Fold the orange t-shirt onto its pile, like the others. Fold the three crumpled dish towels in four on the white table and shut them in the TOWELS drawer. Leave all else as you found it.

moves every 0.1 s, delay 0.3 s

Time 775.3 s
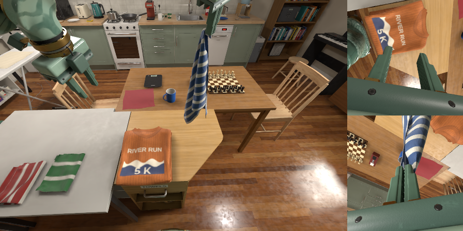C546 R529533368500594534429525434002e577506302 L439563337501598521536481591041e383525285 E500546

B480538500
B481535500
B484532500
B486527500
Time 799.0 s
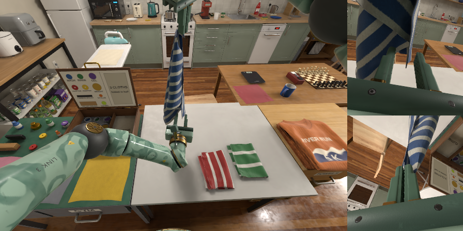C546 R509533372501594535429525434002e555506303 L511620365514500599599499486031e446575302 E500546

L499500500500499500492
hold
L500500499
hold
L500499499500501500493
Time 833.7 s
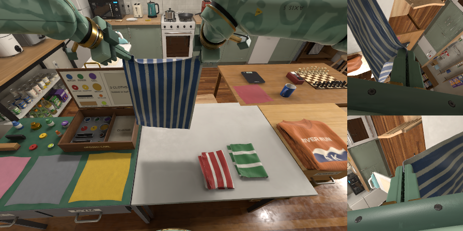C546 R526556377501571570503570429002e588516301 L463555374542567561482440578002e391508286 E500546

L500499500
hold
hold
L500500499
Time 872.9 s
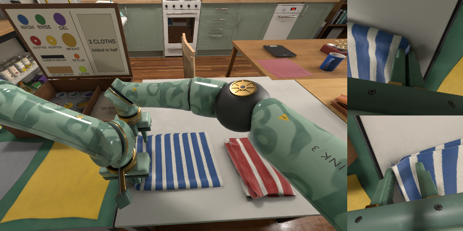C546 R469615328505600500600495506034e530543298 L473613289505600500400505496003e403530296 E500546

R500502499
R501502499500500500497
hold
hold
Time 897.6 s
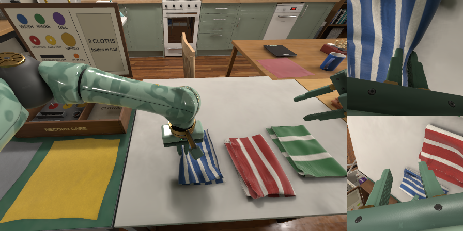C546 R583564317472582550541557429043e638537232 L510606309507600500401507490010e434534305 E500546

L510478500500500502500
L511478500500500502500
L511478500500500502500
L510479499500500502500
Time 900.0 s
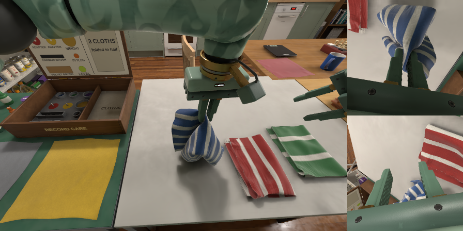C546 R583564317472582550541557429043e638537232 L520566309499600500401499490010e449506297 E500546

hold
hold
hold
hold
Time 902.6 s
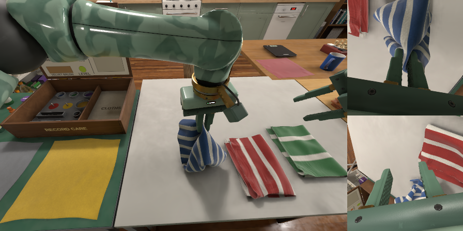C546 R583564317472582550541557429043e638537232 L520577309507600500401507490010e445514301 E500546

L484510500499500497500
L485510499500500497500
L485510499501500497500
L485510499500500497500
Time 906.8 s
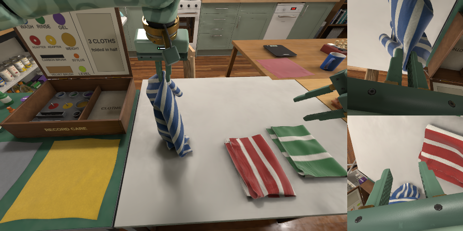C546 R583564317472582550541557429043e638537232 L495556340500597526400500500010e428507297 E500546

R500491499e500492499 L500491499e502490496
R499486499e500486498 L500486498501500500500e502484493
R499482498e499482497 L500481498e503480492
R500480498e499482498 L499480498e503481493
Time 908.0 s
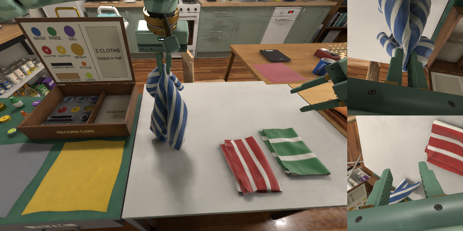C546 R583561323472582550541557429043e637536239 L495554346500596526400500500010e430505298 E500546

R500483500e499484499 L500483499e503484495
R500483500e499483500 L500483499e503484495
R499483499e499484499 L500483500e503485496
R499480499e499482500 L500480500e503483495
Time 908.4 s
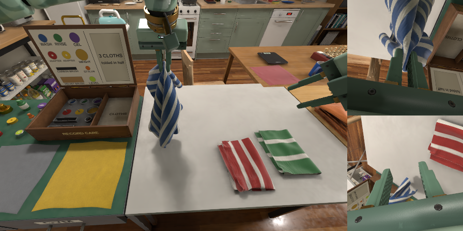C546 R583561326472582550541558429043e637536241 L495554349500596526400500500010e432505299 E500546

R500479499e499480499 L499479499e503481495
R500478500e499479500 L499478499e503480494
R500481499e499482500 L500481499e503483495
R500483500e499484500 L500483500e503485496
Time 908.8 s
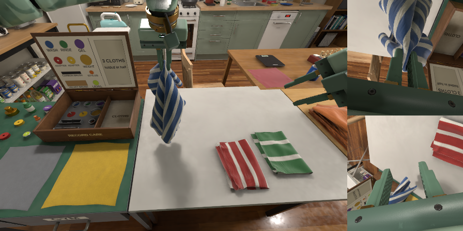C546 R583562330472582550541558429043e636537245 L496554353500596526400500500010e433506301 E500546

R500483500e499485500 L500483500e503485496
R500484499e499485500 L500483499e503486497
R500482499e499484500 L500482499e503485497
R500481500e499482500 L500481500e503483496
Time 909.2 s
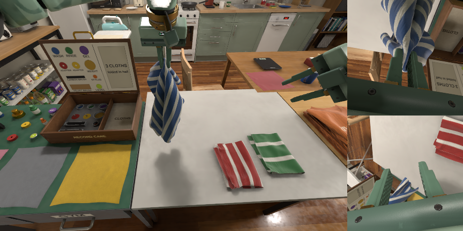C546 R583562333472582550541558429043e636537248 L495554356500596526400500500010e434507302 E500546

R500480500e498482500 L499480500e503482496
R499481499500500500500e499482500 L499481499e503482497
R499480499e498480500 L500479500e503481496
R500479500e498479500 L500479500e504481497
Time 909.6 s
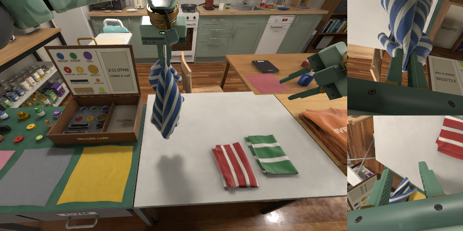C546 R583562336472582550541558429043e635538251 L496554359500596526400500500010e436508303 E500546

R500477500e498479500 L500477500e504480496
R500478500e498480500 L500478499e503481497
R500478499e498480500 L499479499e503482497
R500481499e499483500 L499481500e503484498
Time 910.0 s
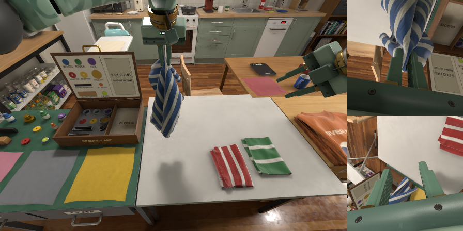C546 R583563339472582550541557429043e635539254 L496556362500597526400500500010e437510304 E500546

R500482500e498484501 L500482500e503485498
R500481500499500500500e498483501 L500480500500500500500e503483498
R499478500e498481501 L500479500e503482498
R499479500e499481500 L500479499e503481498
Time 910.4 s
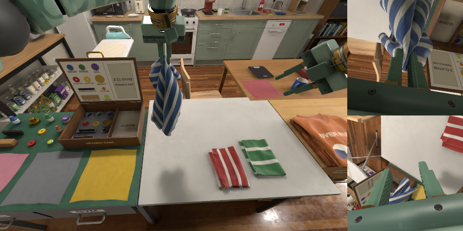C546 R583563342472582550541557429043e634540256 L495555364500596526400500500010e438511305 E500546

R500483499e499483499 L499483499e502484499
R500487499e500486498 L499487500e501487500
R500491500e499491499 L500491500e501492500
R500495500 L500495500e501497501
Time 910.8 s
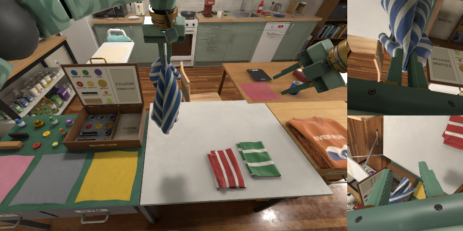C546 R583564344472582550541557429043e634541258 L496556366500597526400500500010e440512306 E500546

hold
L500498500500500500500
hold
hold
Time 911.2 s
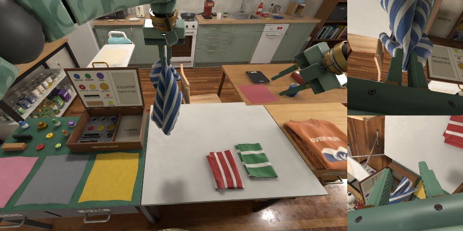C546 R583565345472582549541557429043e633542259 L496558368500597526400500500010e440514307 E500546

hold
hold
hold
hold
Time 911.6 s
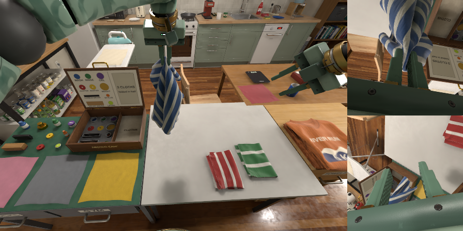C546 R583565345472582549541557429043e633542259 L496558368500597526400500500010e440515307 E500546

hold
hold
hold
R498502500499500504500
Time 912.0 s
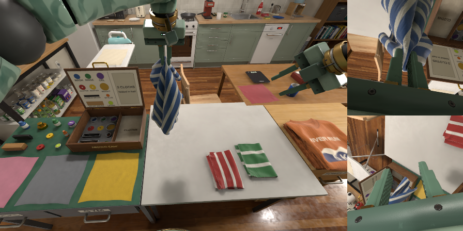C546 R583565345472582549541557429043e633542259 L496558368500597526400500500010e440515307 E500546

R495505501497501507500
R493508502496501511500
R491509502495501513500
R489511502495501514500
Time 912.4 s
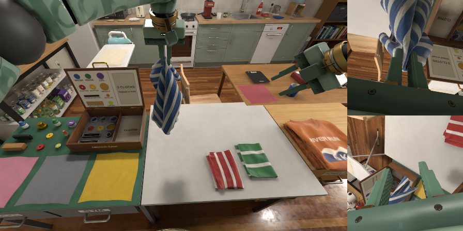C546 R583566345470582549540557429043e633543259 L496558368500597526400500500010e440514307 E500546

R488511502495501514500
R488512502494501515500
R488512502494501515500
R487512502495501514500
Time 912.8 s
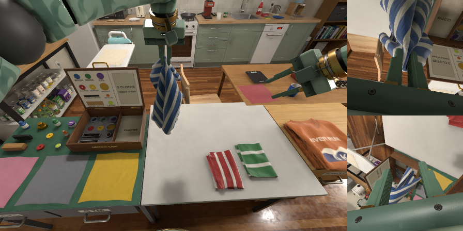C546 R579570346457579544529558424043e633545259 L496558368500597526400500500010e440514307 E500546

R486512502495501514500
R485513501495501515500
R485513501495502515500
R485513501494502514500
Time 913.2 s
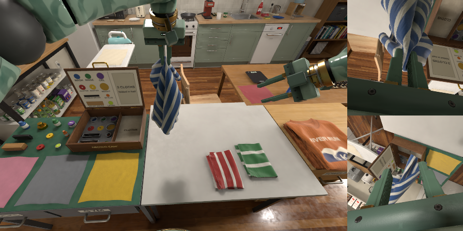C546 R574575347442571539515556419043e632549260 L496558368500597526400500500010e440514307 E500546

R484513502494501514500
R483514502495501514500
R483514502495501515500
R483513501495501515500
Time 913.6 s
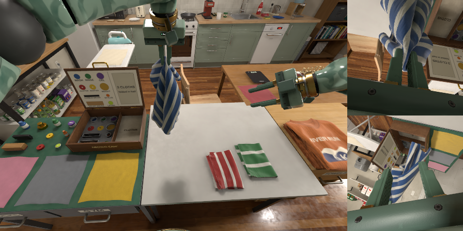C546 R568581348429560535501552414043e631554261 L496558368500597526400500500010e440514307 E500546

R483514501495501514497
R482514501494501514500
R482514502494501514500
R482515501495502514500
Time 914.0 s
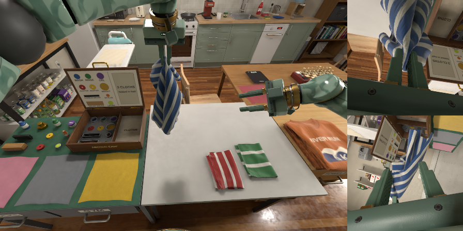C546 R560587349417546532490544411043e628562263 L496558368500597526400500500010e440514307 E500546

R481515501494502514500
R481515501493504513500
R479515501492506512500
R478516501492507511500
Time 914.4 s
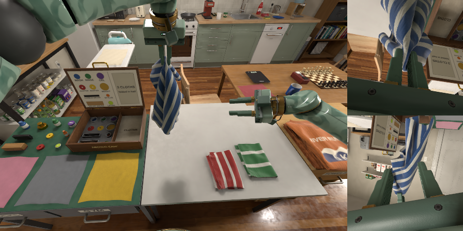C546 R553593350410531530480533408040e624570265 L496558368500597526400500500010e440514307 E500546

R477516501492507511500
R476517501492507511500
R476517501492506510500
R481513501493505508500
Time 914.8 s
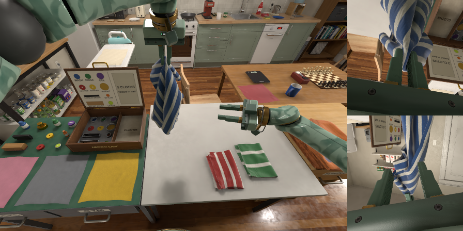C546 R544600351408518535469518407040e619580265 L496558368500597526400500500010e440514307 E500546

R487508500495504506500
R493504499
hold
R500500500500500500500
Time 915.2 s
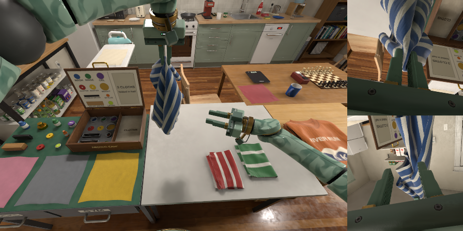C546 R535606351409509541459502409040e612588264 L496558368500597526400500500010e440514307 E500546

hold
hold
R499500499504500498500
R498501498509500496500
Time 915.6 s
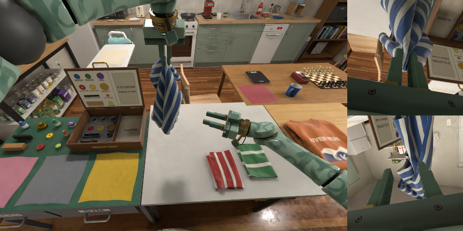C546 R533608351410507543457500410040e611590263 L496558368500597526400500500010e440514307 E500546

R498503498513499495500e494508496
R498504499515499493500
R497504499517500492500
R497504498517500492500
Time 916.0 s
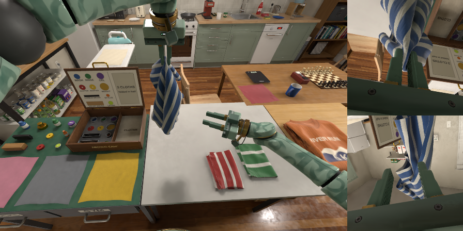C546 R533608351410507543457506410040e611591263 L496558368500597526400500500010e440514307 E500546

R497504498517499492500
R497504498517499493500
R497504499517500492500
R497504499517500492500
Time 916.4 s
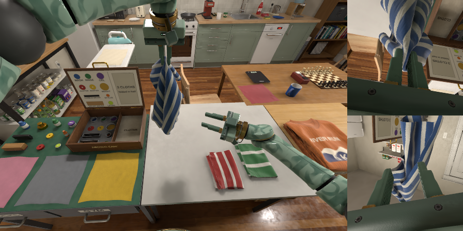C546 R532610351410507544460532414040e608594261 L496558368500597526400500500010e440514307 E500546

R497504498517499492500
R497505498517499492500
R497504498517500492500
R497504498517500492500
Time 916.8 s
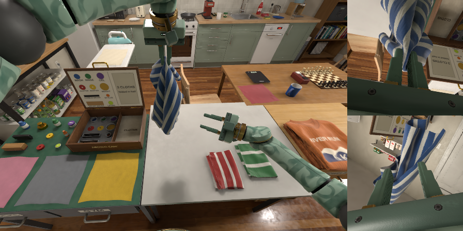C546 R530612351410506544466556424040e606596260 L496558368500597526400500500010e440514307 E500546

R497504499517500492500
R497504499517500492500
R497504498517500492500
R497504498517500492500
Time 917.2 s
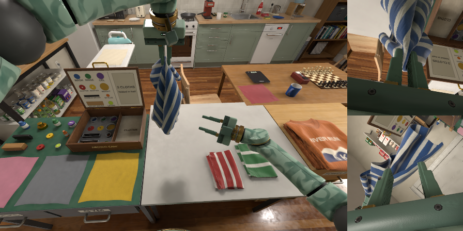C546 R529614350411505545475577441040e604599259 L496558368500597526400500500010e440514307 E500546

R497504498517500492500
R497504499516500492500
R497504499517500492500
R497504498517499492500
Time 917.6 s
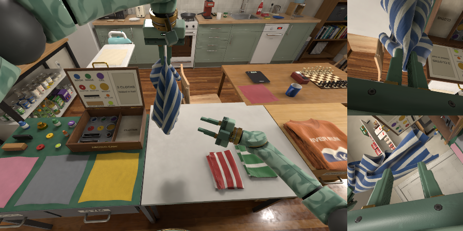C546 R528616349411505546486592462040e601601258 L496558368500597526400500500010e440514307 E500546

R497504498517499492500
R497504498517500492500
R497505499517501492500
R497504499516500491500
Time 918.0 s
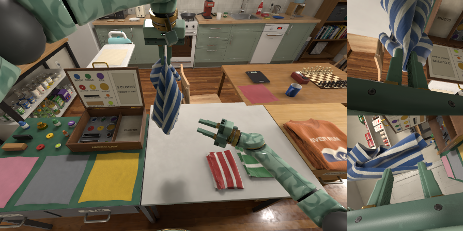C546 R527617349411504546497599486040e598603257 L496558368500597526400500500010e440514307 E500546

R497504498516500491500
R498504498517500492500
R497504498517500492500
R497504499517500491500
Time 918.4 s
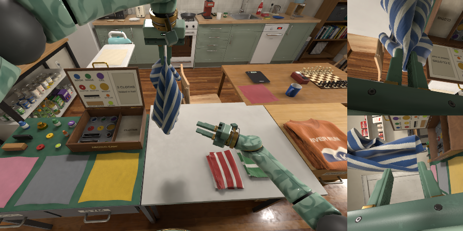C546 R525619349412503547509599511040e596605256 L496558368500597526400500500010e440514307 E500546

R497504499516500491500
R497504498516500492500
R497504498517500492500
R497504498516501492500
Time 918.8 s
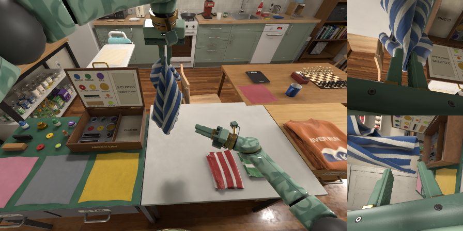C546 R524621348412503547522591535040e593607254 L496558368500597526400500500010e440514307 E500546

R498503499513501493500
R498502499509500495500
hold
hold
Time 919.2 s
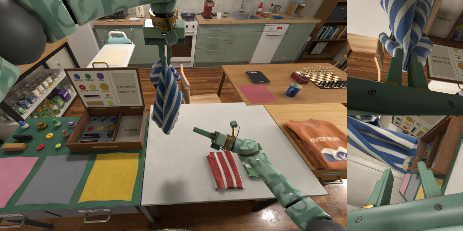C546 R523623348412502548532577555040e591608253 L496558368500597526400500500010e440514307 E500546

R500499500500500500500
hold
R500500499501500500500
R500500498503499499500
R499501497506497498500
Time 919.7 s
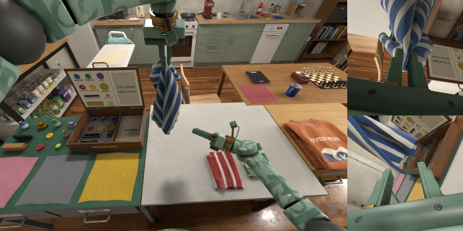C546 R523624348412502548535571561040e590609253 L496558368500597526400500500010e440514307 E500546

R498502496509496497500
R496503495512495497503
R494502495513494497500
R493502496513494496500
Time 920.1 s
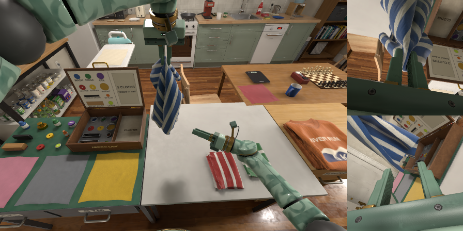C546 R522624347411501546535566566040e590609253 L496558368500597526400500500010e440514307 E500546

R491503497513494496500
R490502497513494496500
R489502497513494496500
R488502498513494496500
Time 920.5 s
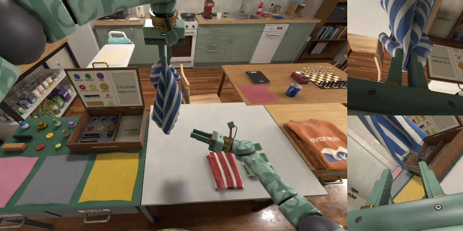C546 R520625345408498538532551580043e588609256 L496558368500597526400500500010e440514307 E500546

R487502499513494496500
R487502499513494496500
R485502500512494496500
R483502501512494496500
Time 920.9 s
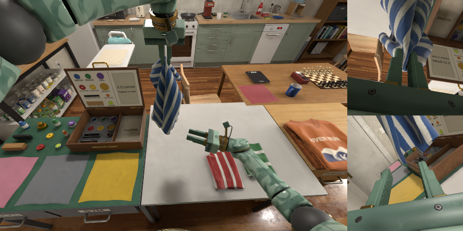C546 R515627345404497529527532591043e585608260 L496558368500597526400500500010e440514307 E500546

R479501502513494496500
R478501502513494496500
R481501502510495496500
R486501502507497497500
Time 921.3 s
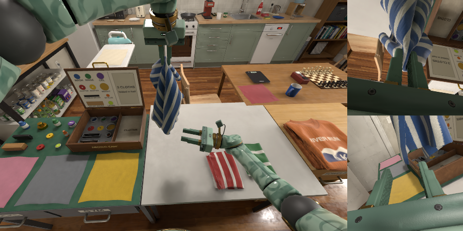C546 R509628345402498520520514597043e581607267 L496558368500597526400500500010e440514307 E500546

R493500501
hold
hold
hold
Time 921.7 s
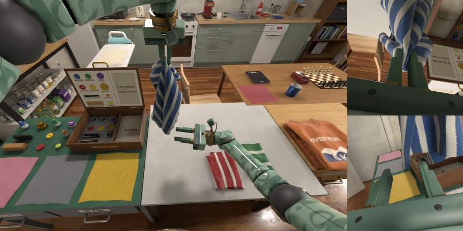C546 R502628346401500514514500599043e576605273 L496558368500597526400500500010e440514307 E500546

R498500500
R495500500
R491499501
R490500501500500500497
R489500501
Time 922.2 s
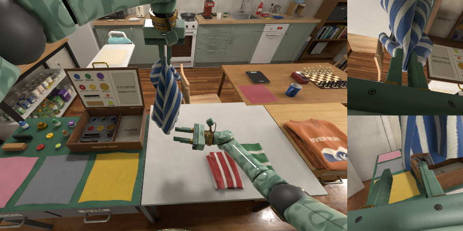C546 R501628346401500514514500599043e575605273 L496558368500597526400500500010e440514307 E500546

R489500501
R489500501
R490501501
R491500501
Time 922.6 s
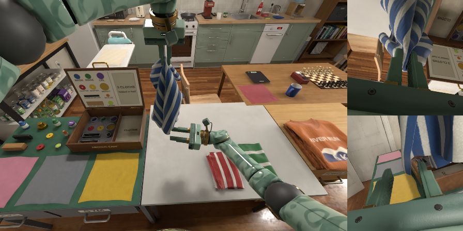C546 R497628347401500514514500599040e572605274 L496558368500597526400500500010e440514307 E500546

R494499501
R497500500499500500497
R499500500499500500497
hold
